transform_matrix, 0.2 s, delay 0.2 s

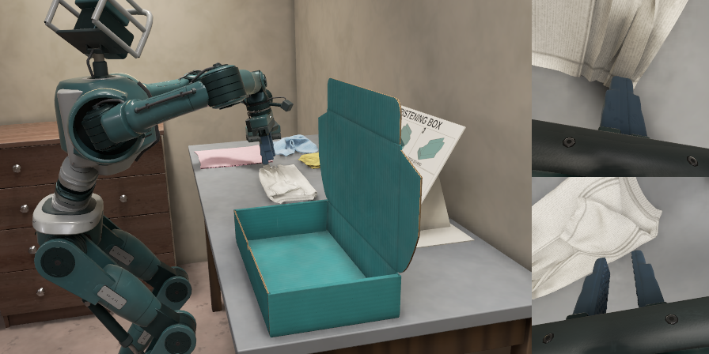R 472 -83 128, 18 -3 -98, -36 -93 -4, 25. L 506 177 40, 2 1 -100, -100 -1 -2, 0. Base. Camera 187 -1486 497, 18 94 -29, 98 -20 -4
right matrix: 0.916 -0.360 0.180 0.472 -0.361 -0.932 -0.029 -0.083 0.178 -0.038 -0.983 0.128; gripper: 0.025
left matrix: 0.011 -1.000 0.022 0.506 -1.000 -0.011 0.006 0.177 -0.006 -0.023 -1.000 0.040; gripper: 0.000
base: 0.000 0.000 0.000

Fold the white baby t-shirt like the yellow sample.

right matrix: 0.967 -0.094 0.236 0.450 -0.095 -0.995 -0.006 -0.085 0.235 -0.017 -0.972 0.132
left matrix: 0.012 -0.999 0.035 0.500 -1.000 -0.011 0.008 0.178 -0.007 -0.035 -0.999 0.040
